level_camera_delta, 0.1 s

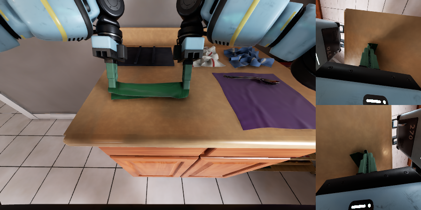R 90 212 272, -2 84 -54, -2 -54 -84, 3. L -146 212 279, -5 84 -54, 3 54 84, 4. Base. Head 0 49. Camera 1160, 0 75 66, 100 0 0

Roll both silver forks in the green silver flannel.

R500504512509500500502 L500504512509500500501 B500500500 E501500
